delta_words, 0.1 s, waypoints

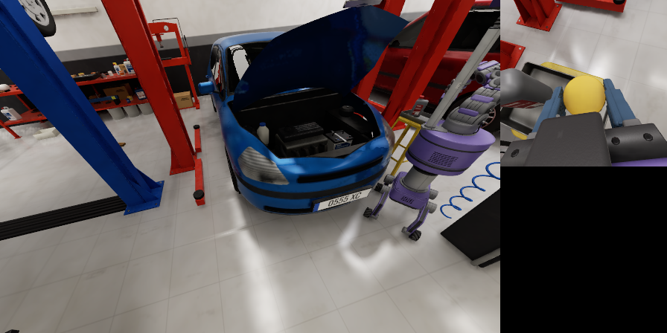R 1826 731 1622, 52 71 48, 68 -1 -73, 56. Base. Camera 1586, -5 65 76, 100 8 0

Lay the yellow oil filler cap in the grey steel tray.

R left 23 down 43 away 6 tipaway 0 close 10
